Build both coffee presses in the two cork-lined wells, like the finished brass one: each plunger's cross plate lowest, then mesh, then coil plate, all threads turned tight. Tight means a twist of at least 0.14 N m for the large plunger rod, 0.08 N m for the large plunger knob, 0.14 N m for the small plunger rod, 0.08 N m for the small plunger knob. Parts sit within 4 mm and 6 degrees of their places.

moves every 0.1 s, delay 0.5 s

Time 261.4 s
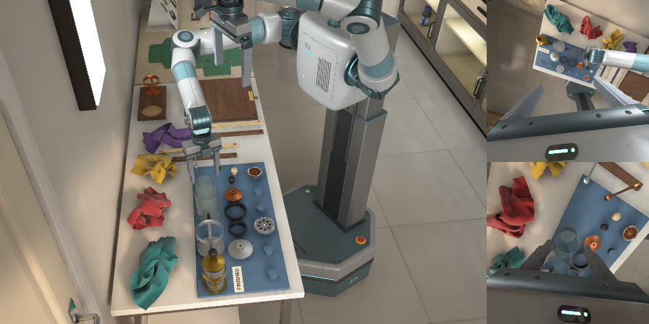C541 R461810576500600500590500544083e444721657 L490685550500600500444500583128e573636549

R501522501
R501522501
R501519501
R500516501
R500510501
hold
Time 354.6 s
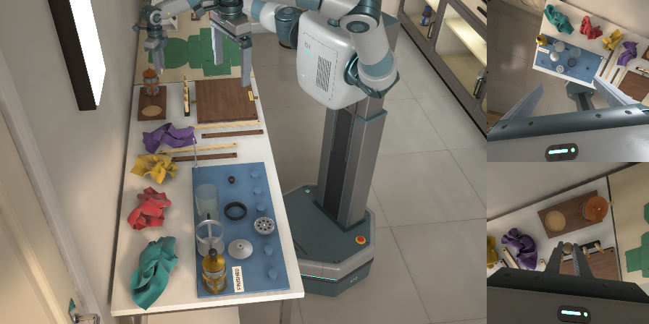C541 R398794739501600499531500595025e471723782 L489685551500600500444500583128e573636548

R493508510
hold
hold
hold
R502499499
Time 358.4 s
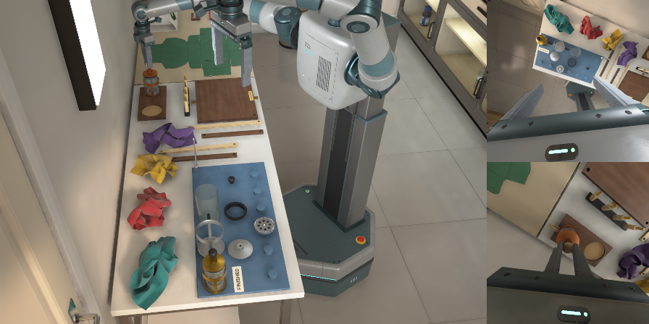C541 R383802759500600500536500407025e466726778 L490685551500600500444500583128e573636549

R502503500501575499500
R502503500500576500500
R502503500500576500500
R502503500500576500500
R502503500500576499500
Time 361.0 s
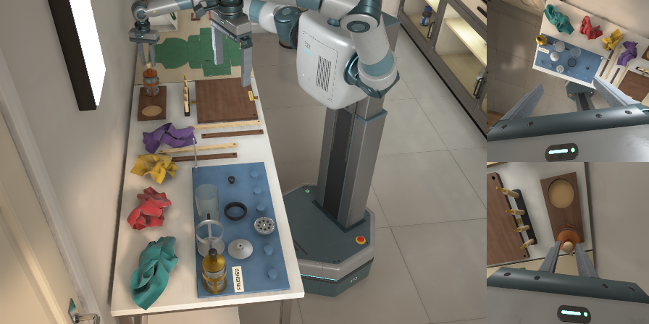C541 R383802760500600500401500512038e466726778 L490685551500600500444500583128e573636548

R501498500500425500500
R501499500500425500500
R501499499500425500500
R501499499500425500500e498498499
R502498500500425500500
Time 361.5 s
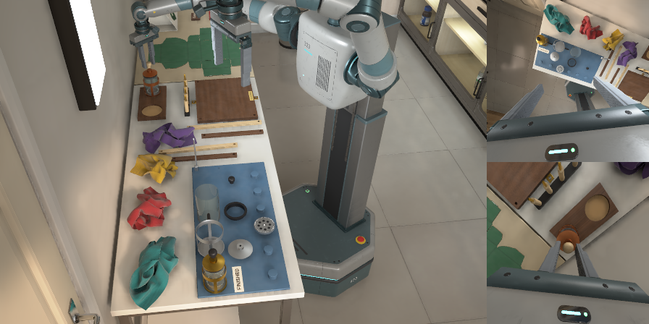C541 R383802760500600500447500415038e466726778 L489685551500600500444500583128e573636548

R502498500499425500500
R502498500499425500500
R502499500500425500500
R501499500500425500500
R501499500500425500500
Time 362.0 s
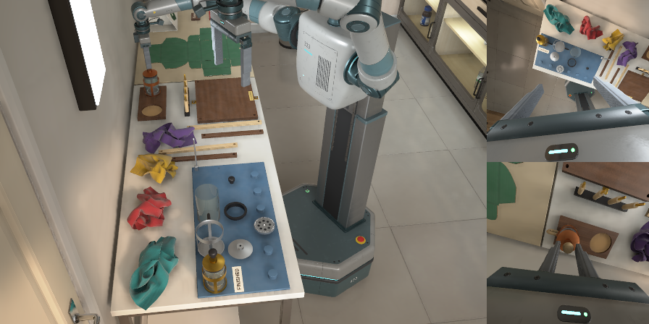C541 R383802760500600501544501410038e466726778 L489685551500600500444500583128e573636548

R501498499500425500500
R502498499500425500500
R502498499500425500500
R502498500500425500500
R502498500500425500500
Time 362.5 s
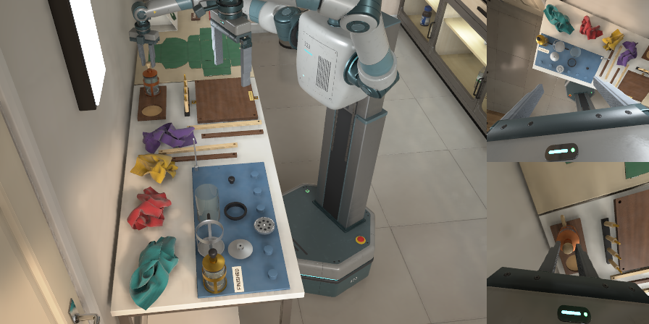C541 R383802760500600500600500491038e466726778 L489685551500600500444500583128e573636548

R501499500500429500500
R501499500500448500500
R501499500500470500500
hold
R502498499500496500462
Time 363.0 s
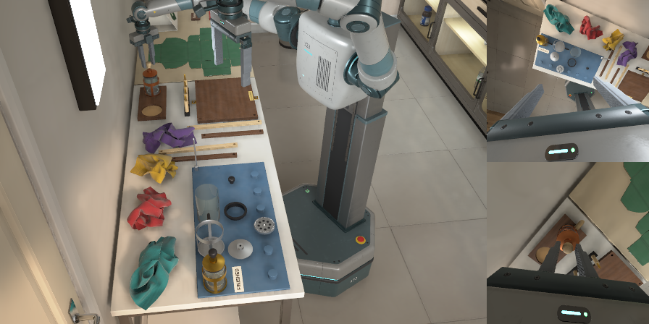C541 R383802760500600500567500574038e467726778 L489685551500600500444500583128e573636548

hold
hold
hold
hold
R501500500
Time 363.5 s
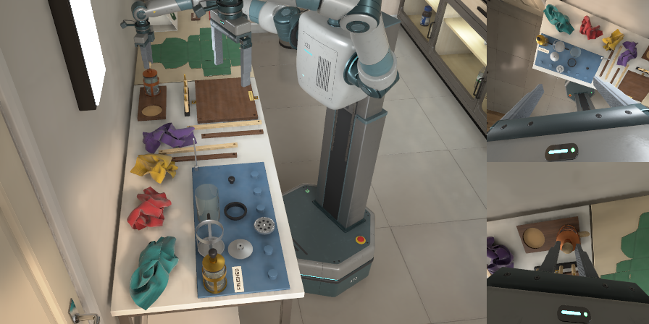C541 R383802760500600500518500598036e466726778 L489685551500600500444500583128e573636548

R501502500500504500500
R502503500500523500500e497499498
R502503500500545500500
R502503500500563500500
R501503500500572500500
R501503500500575500500
R501503500500575500500
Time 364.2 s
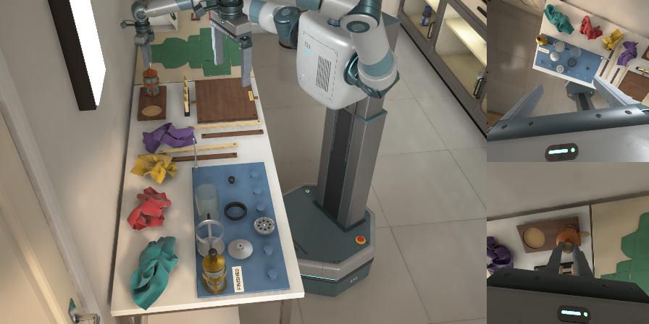C541 R383802760500600500519500598025e466726778 L489685551500600500444500583128e573636548

R501503500500575500500
R501503500500576501500
R501503500500576501500
R501503500501576501500
R501503500501576500500
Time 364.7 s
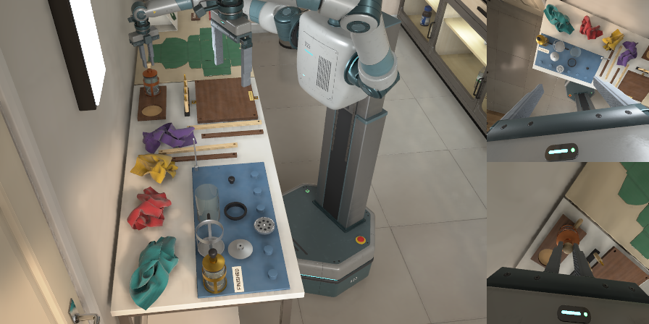C541 R383802759500600500586500551025e466726777 L489685551500600500444500583128e573636548

R501503500501576500500e499499499
R501503501501576500500
R501503501501576500500
R501503501501576500500
R502503501501576500500
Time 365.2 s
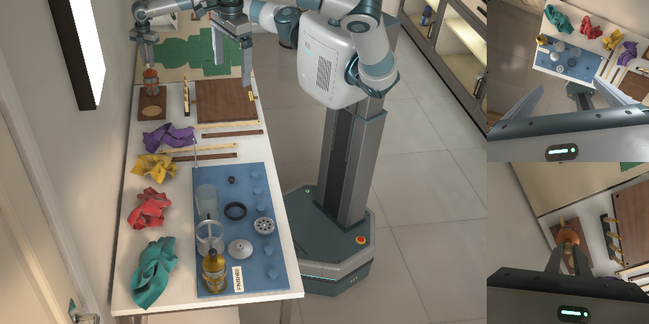C541 R383802759500600500588500453025e466726778 L490685551500600500444500583128e573636548

R502503501501575500500
R502503501501575500500
R501503501501576500500
R501503501501576500500
R502503501501576500500
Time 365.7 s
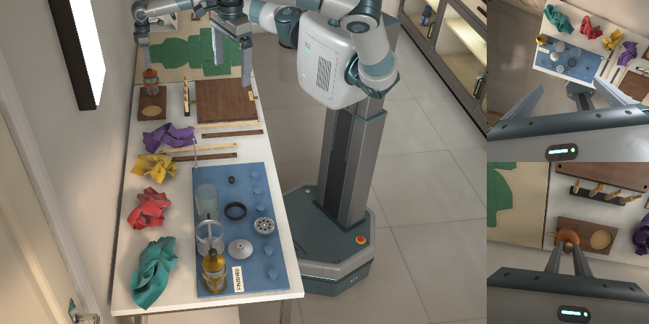C541 R383802759500600500506500400025e466726777 L490685551500600500444500583128e573636549

R502503501501576500500e498498499
R502503501500576500500
R502503501500576499500
R502503501500576499500
R502503501500572499500
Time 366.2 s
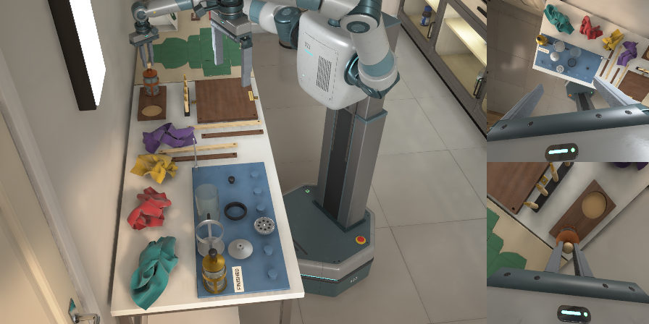C541 R383802759500600500412500452025e466726777 L490685551500600500444500583128e573636549

R502503500500553499500
R502503500500531499500
hold
hold
hold
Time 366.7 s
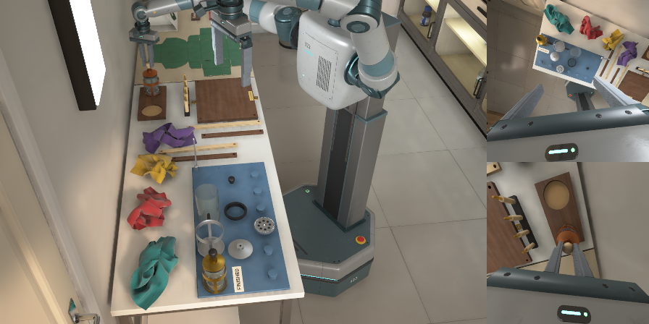C541 R383803759500600500409500541025e466726778 L489685551500600500444500583128e573636549

hold
R502501500500500500512
R502499500500496500500
R502497500500478500500
R502495500500456500500
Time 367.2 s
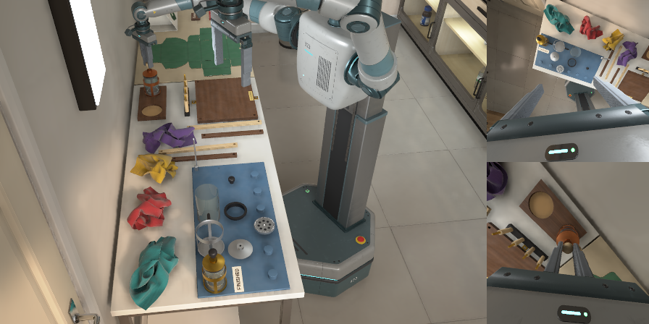C541 R383803759500600500429500570025e466726777 L489685551500600500444500583128e573636549

R502496500500438500500
R502497500500429500500
R501499500500426500500
R501499500500425500500
R501499499500425500500
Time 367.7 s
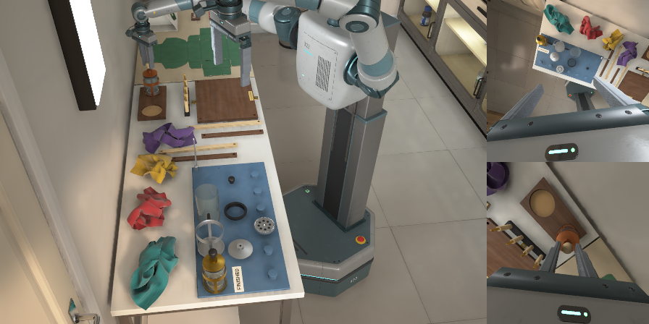C541 R383803760500600500418500557037e466726778 L489685551500600500444500583128e573636548

R502498499500425500500
R502498499500425500500
R502498500500424500500
R501498500500424501500e498498500
R501499500500425501500
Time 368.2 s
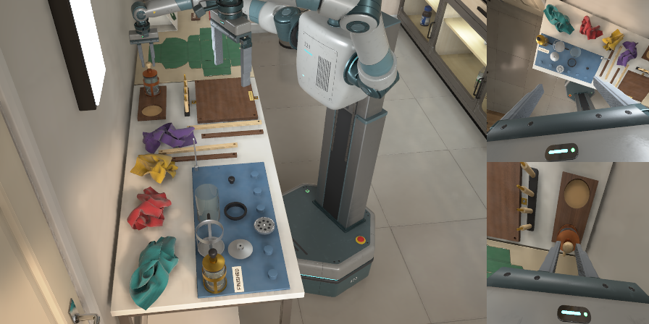C541 R383803760501600500404500472037e466726778 L489685551500600500444500583128e573636548

R501499500500425500500
R502499500500425500500
R501498500500425500500
R501498500500425500500
R501498500500425500500
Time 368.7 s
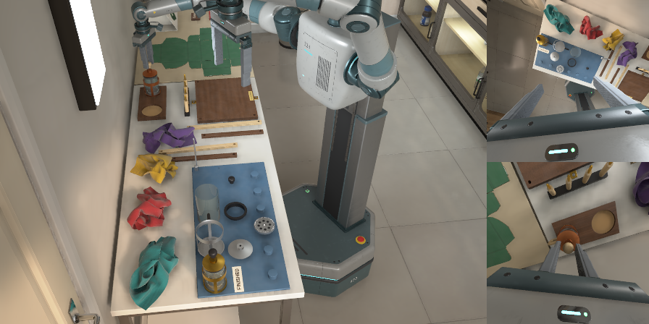C541 R383802760500600501484501401037e466726778 L489685551500600500444500583128e573636548

R502499500500425500500
R502499499500425500500
R502498499500425500500
R502498500500425500500
R501498500500425500500
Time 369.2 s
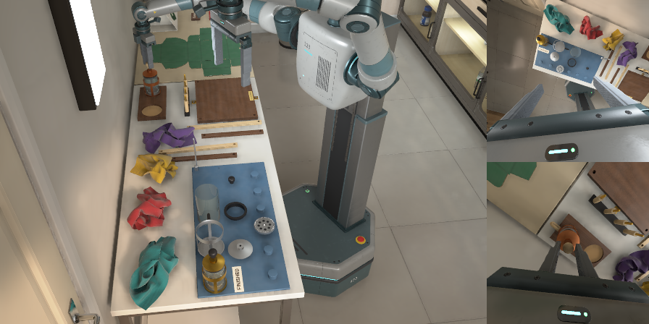C541 R383802760500600500576501435037e467726778 L489685551500600500444500583128e573636548

R501499500500425500500e495498497
R501499499500425500500
R501498499500425500500
R502498500500428500500
R502498500500447500500
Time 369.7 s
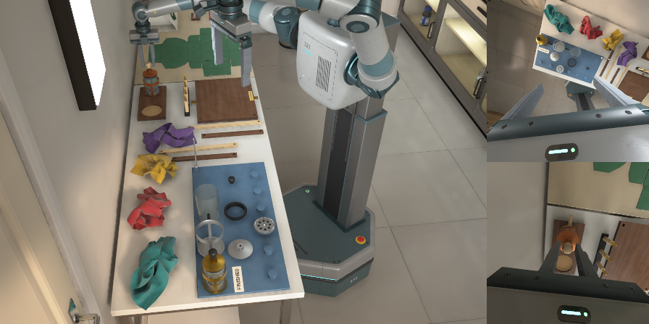C541 R383802760500600500595501531037e467726778 L489685551500600500444500583128e573636548

hold
hold
R501499500501497500463
hold
hold
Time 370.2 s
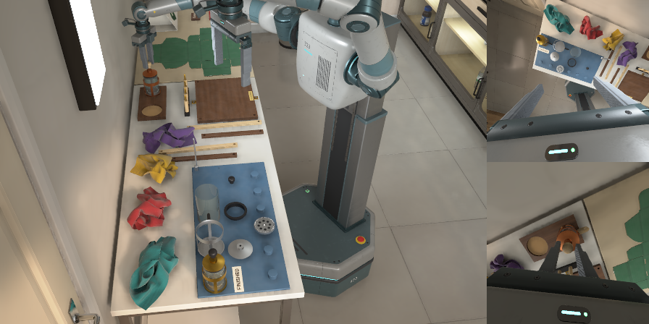C541 R383802760500600499535501594037e466725778 L489685551500600500444500583128e573636548

R502499499500500500500
hold
R502501500
R502503500500504500500
R501503500500523500500
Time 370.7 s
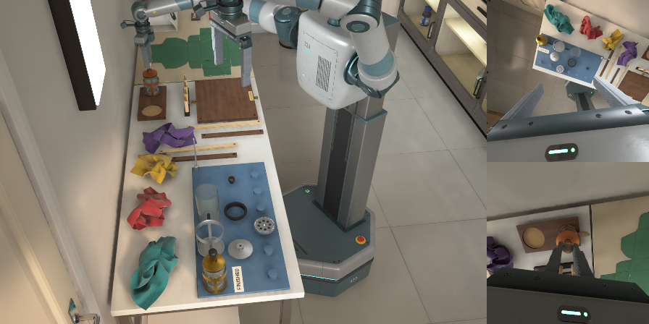C541 R383802760500600500518500598025e466726778 L489685551500600500444500583128e573636548

R501503500500545500500
R501503500500562500500
R501503500500571500500
R501503500500574500500
R501503500500576500500
R501503500500576501500
R502503500500576501500
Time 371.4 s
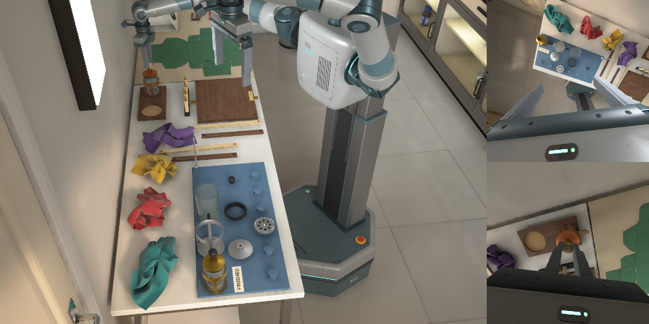C541 R383802760500600500535500594025e466726777 L490685551500600500444500583128e573636548

R502503500500576500500
R501503500500576500500
R501503500500576500500
R501503500501576500500e497499498
R502503500501575500500
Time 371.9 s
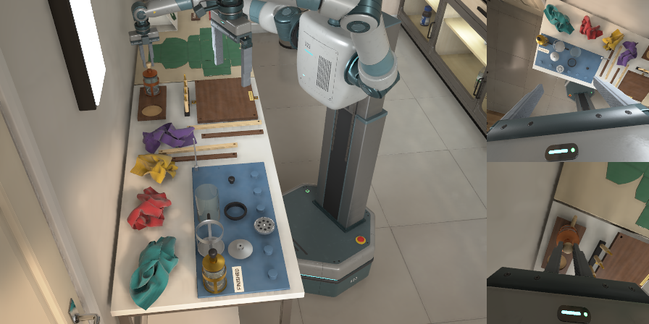C541 R383803760500600500599500512025e466726778 L490685551500600500444500583128e573636548

R502503500500575500500
R502503500500576500500
R502503500500576500500
R502503500500576500500
R502503500500576500500
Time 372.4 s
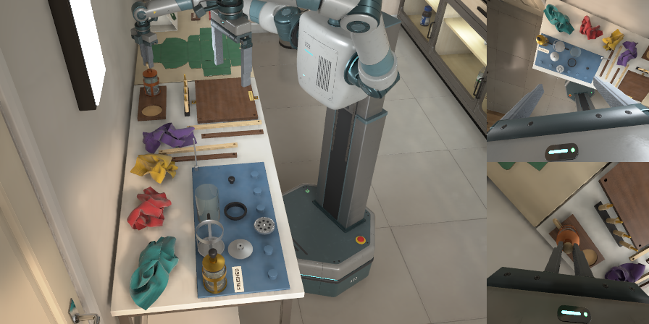C541 R383803760500600500570500428025e466726778 L490685551500600500444500583128e573636548

R501503500500576499500
R501503500500576499500
R502503500500576499500
R502503500501576500500
R502503500500576500500e496499498
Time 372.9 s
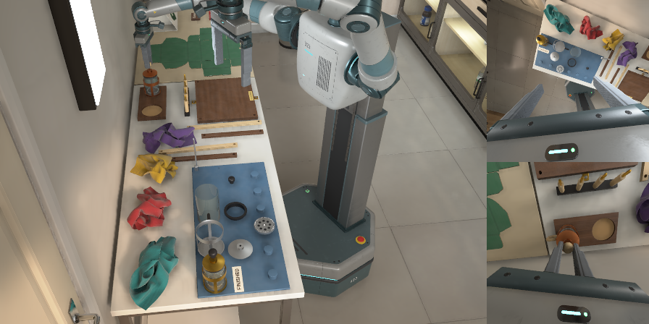C541 R383803760500600500466500406025e466726778 L489685551500600500444500583128e573636548

R502504500500576499500
R502504500500576499500
R502504500500572499500
R502504500500553500500
hold
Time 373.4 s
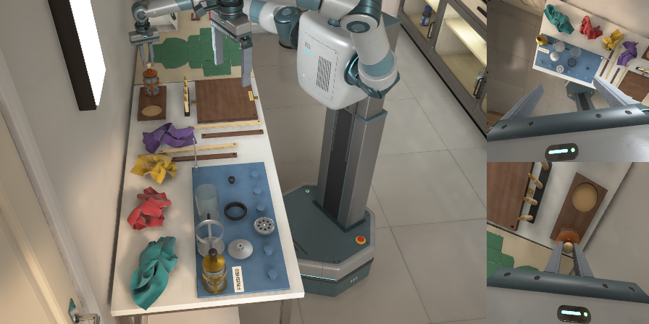C541 R383803760500600500402500481025e466726778 L490685551500600500444500583128e573636548

hold
R501503500500504499500
hold
hold
hold
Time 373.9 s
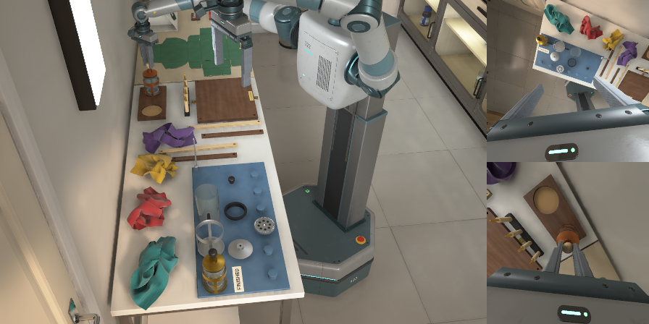C541 R383803760500600500422500562025e466726778 L490685551500600500444500583128e573636548

R502501500500500500512
R502499500500497500500
R502499500500478500500
R502496499500456500500
R502496499500437500500
